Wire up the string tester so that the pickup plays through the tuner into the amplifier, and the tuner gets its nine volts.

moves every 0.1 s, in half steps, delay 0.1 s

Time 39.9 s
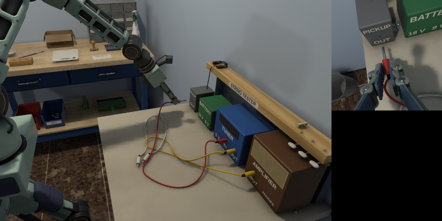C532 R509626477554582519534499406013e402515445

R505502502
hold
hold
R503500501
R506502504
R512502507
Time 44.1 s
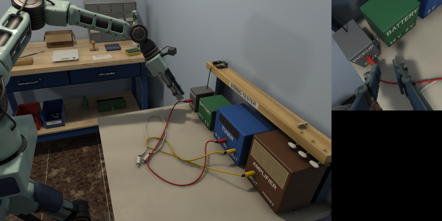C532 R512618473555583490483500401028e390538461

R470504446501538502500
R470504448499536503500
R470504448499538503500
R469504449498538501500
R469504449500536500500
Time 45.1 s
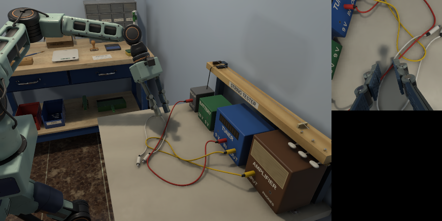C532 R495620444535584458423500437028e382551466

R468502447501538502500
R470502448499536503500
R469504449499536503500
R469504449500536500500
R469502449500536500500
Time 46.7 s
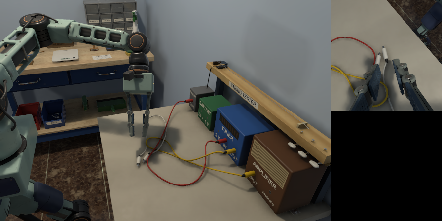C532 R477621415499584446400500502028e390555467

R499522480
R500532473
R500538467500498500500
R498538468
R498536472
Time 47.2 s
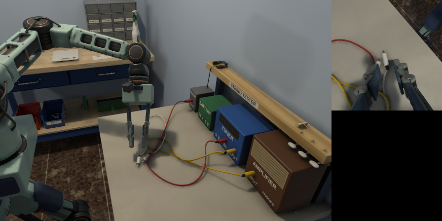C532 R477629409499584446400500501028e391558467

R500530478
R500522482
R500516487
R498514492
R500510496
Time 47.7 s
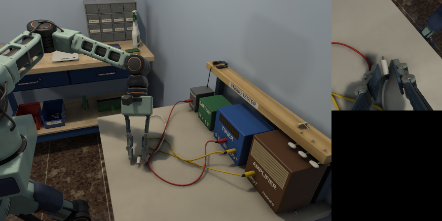C532 R476636404499584446400500501028e393560467

hold
hold
R500498500500500500472
hold
R500500500
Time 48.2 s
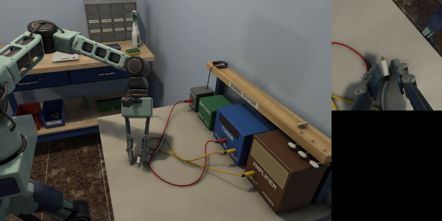C532 R476637403499584446400500501025e394561467

hold
hold
hold
hold
hold
R501496502
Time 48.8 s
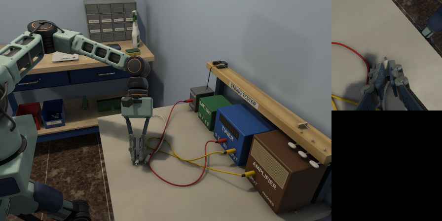C532 R476637403499584446400500501011e394561467

R501490502500498500500
R504482503500494500500
R506476504500488500500
R511470508500480500500
R514466511500474500500
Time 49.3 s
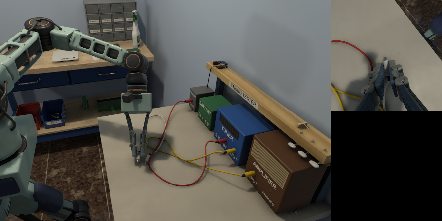C532 R477632404503584446400500494011e392558467

R518466514500468500500
R519470517500466500500
R520474519499464498500
R523480520499462498500
R526486523500462500500
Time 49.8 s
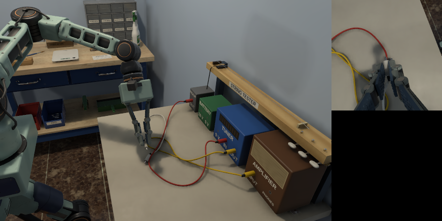C532 R483624408520584450407500463011e385550466

R528492526500462500500
R529496528500464500500
R530498530500464500500
R532500529500462500500
R530502530501462497500
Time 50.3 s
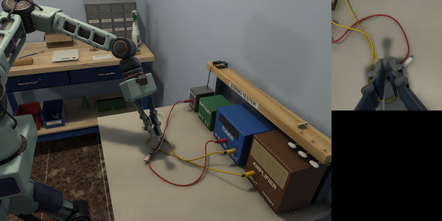C532 R491622416535585460426499432011e382542463

R530500530501464497500
R530500530500462500500
R532500529500462500500
R531500527500464500500
R528500531500462500500
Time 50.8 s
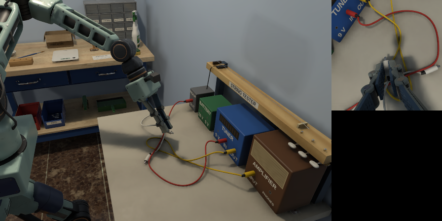C532 R500622424547585475455499411011e385530457

R530502530500462500500
R529502528503462501500
R530500530503462501500
R530500530500462500500
R529500533500462500500
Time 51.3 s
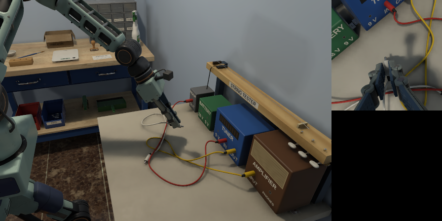C532 R508623432553585494489500401011e397514445

R528500531500462500500
R528500531501462502500
R530502530501464502500
R532504529502468499500
R534506526502474499500
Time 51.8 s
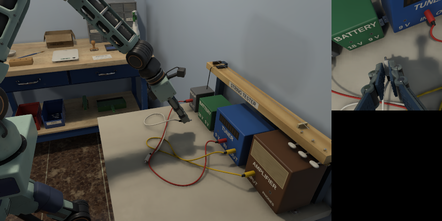C532 R517623441551585512523499403011e414505429

R535510521500482500500
R531514518500488500500
R527514514
R519510507
R511504504
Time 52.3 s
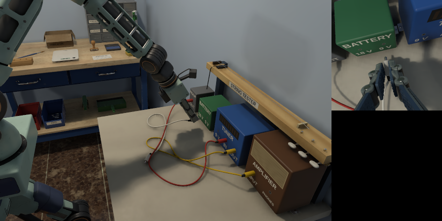C532 R525626446550585518535500406011e425508425

R505502502
hold
hold
hold
R504500500501498502500
R509498500
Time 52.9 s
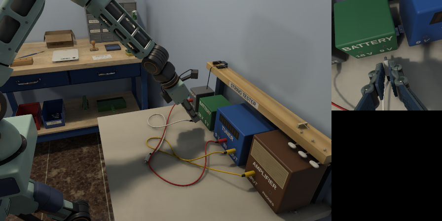C532 R526627446550585519535500406011e426509426

R514498502
R519496507500498500500
R524498508
R526500508
R525500510500500500500
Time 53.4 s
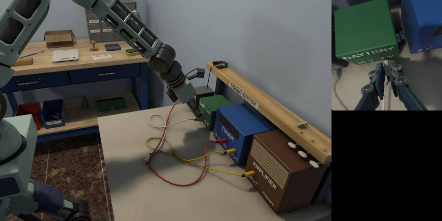C532 R531626447549585520537500407011e428511428

R524498508
R524498513
R520498510
hold
hold
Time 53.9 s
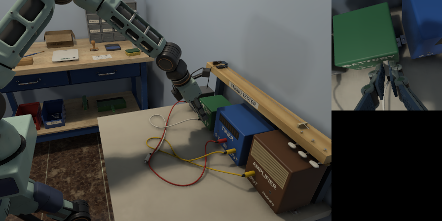C532 R534626448547586518537500407011e430515431

R511498508
R503498505
R500498504
R496498502
hold
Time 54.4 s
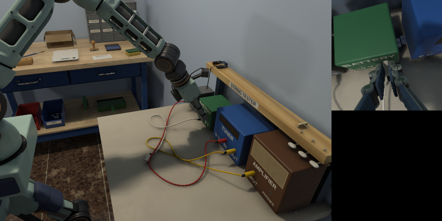C532 R534626448548585519537500407011e429514430

hold
R497498504500498500517
hold
hold
hold
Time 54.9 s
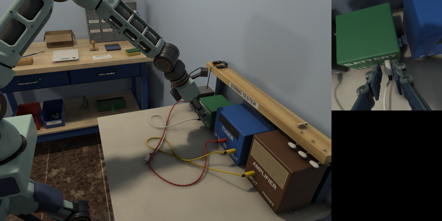C532 R534626448549585519537500407028e429513429

R499500498
R499498498500504500500
R497496499500508500500
R496492500500514500500
R496490495500520500500
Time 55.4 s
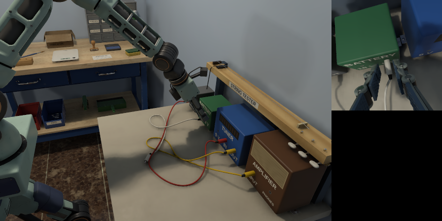C532 R533625448549585517533500406028e428514430

R493486495500526500500
R491482495500532500500
R491480495500536500500
R491480495499536498500
R488480494499536498500
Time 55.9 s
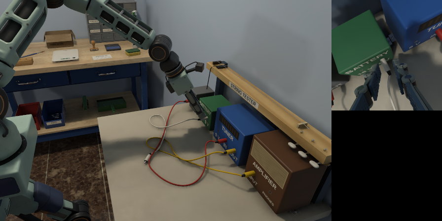C532 R531621446552585503505501400028e418519442

R488482493500536500500
R486486489500538500500
R482490486500538500500
R477496484500536500500
R475500481498536501500
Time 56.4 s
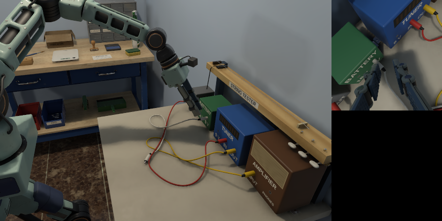C532 R526617444550585485471501404028e407530455

R473502480497536499500
R470504479499538498500
R472504478500538500500
R473504480500536500500
R472504478500536500500
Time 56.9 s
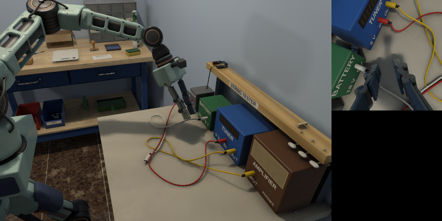C532 R519617438543585468440500420028e402542461

R472504478498536501500
R472504478499534503500
R472504478501536502500
R470504479500536500500
R470504479498536501500
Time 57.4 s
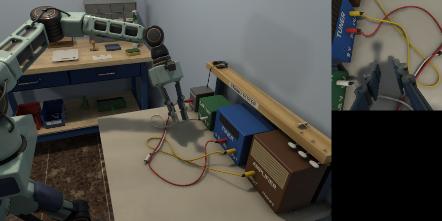C532 R510619432529585456416500445028e401549464

R473504480500536500500
R472504478500536500500
R470504479500536500500
R471504481501536502500
R473504480499536503500
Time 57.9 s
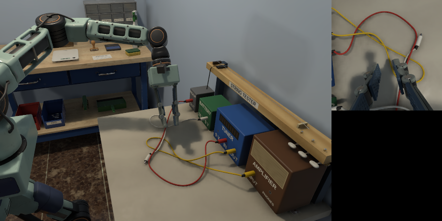C532 R502620426513585448403501477028e404555465

R472504478498536501500
R470504479500536500500
R470502479501538502500
R470504479501536502500
R473504482500532500500
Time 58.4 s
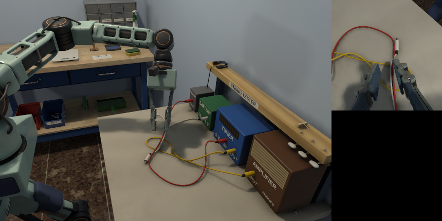C532 R494620420494584447401500512028e409557464

R477502484500528500500
R482502486498524501500
R487502491498516501500
R491500495501510502500
hold
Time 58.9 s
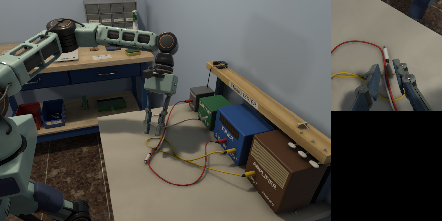C532 R489621417483584449405500533028e412558463

R499500498500502500500
hold
R500500500
hold
R497504495
R491508486500500500505
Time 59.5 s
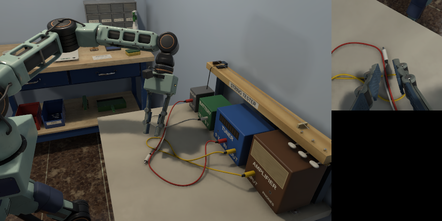C532 R488621417482584449406500534028e413558463

R484514476
R479518466500500500512
R475524457
R471528454
R473530458
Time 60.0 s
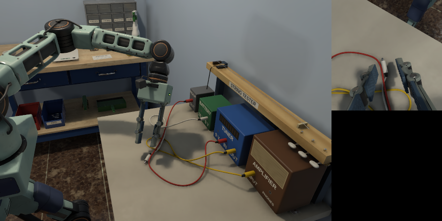C532 R483626408481584450406500534040e410559464

R477528462
R485526469
R489526477
R494524483
R497518488
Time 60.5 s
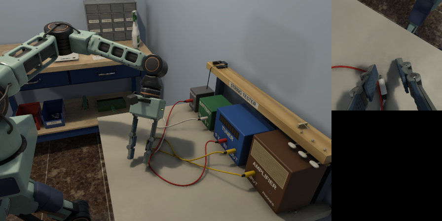C532 R478634399481584450406499534040e408561465

R498514492
R497508495
R505504496
R511502495
R517500494
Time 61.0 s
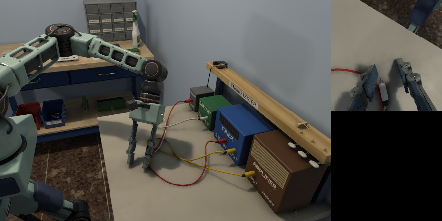C532 R478637397481584450406500534040e409563465

R521500492
R525500492
R522500496
R518500505
R510500515
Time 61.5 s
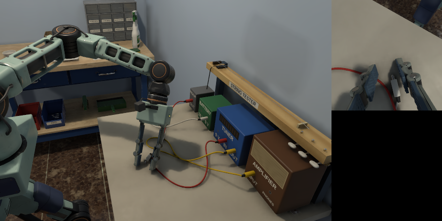C532 R484637396481584450406499534040e415563463

R505500524
R500500529
R501500530
R501500530500498500500
R501500524
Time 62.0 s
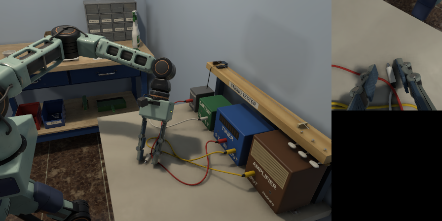C532 R485637403481584449406500534040e414564464

R500500518
hold
hold
hold
R500500500
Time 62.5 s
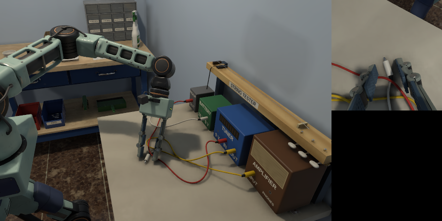C532 R485637406482584449406500534040e413564464

R500500500500500500484
hold
R501500502500500500461
hold
hold
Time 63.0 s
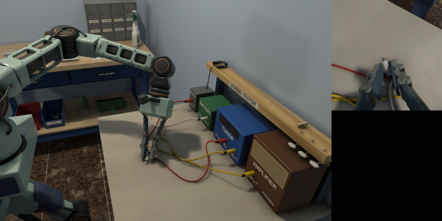C532 R485637406482584449406500534012e413564464

hold
hold
hold
R500496500
R500490500500498500500
R501484502500494500500
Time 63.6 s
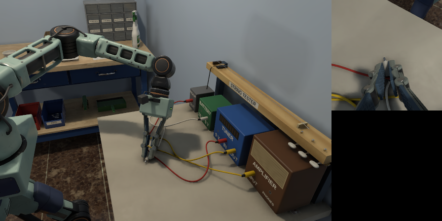C532 R485636406482584449406500534011e413564464

R504480503500488500500
R508476503500482500500
R511472504500476500500
R511470504500470500500
R511472504500464500500
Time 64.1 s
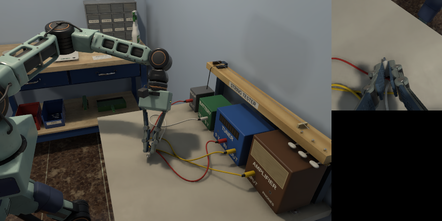C532 R487630407489584448402499520011e409560465

R513474505502462499500e462482505
R514476506501464497500e466482503
R516478506499464498500
R519482507500464500500
R521488507500464500500
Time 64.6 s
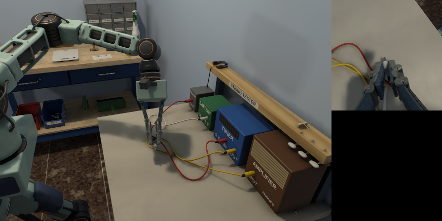C532 R490623408508585448401500486011e399553465

R522492509500464500500
R525496510500464500500
R528498511500464500500
R528500511500464500500
R526500512502462499500
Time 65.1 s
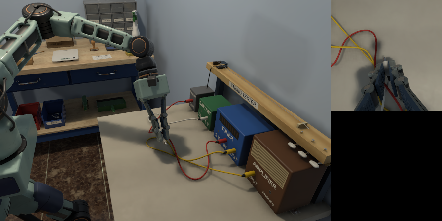C532 R497621410524585453412499453011e395546464

R528500511502462499500
R528500511500464500500
R528500511500464500500
R528500511500464500500
R528500511500464500500
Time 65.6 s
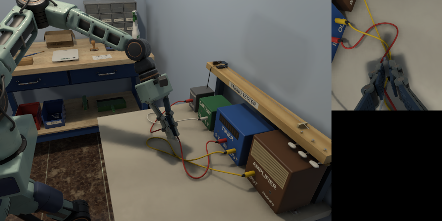C532 R505622414538586465434499425010e396536460

R526500512500464500500
R526500512500464500500
R528500511503464501500
R528502511501464502500
R528500511501462502500
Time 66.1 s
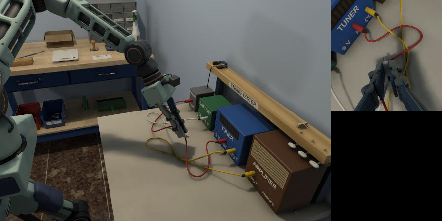C532 R512622417547586481463499407010e403521450

R526500512501462502500
R526500512501462502500
R526500512500464500500
R527500514500464500500e552462419
R527502514501466502500e551472427
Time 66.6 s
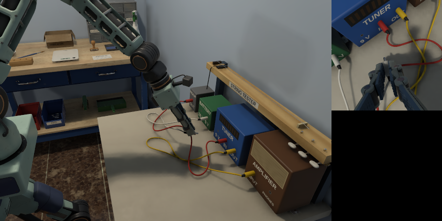C532 R520622420550586498497499400010e415508432

R528504513503470501500e546488447
R531508514502474499500
R533510513500482500500
R530512512500490500500
R525514510500494500500
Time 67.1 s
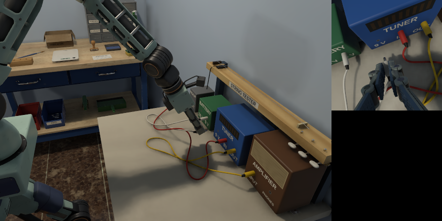C532 R529624424549587511523500403010e427506420

R519510507
R511506504
hold
hold
hold
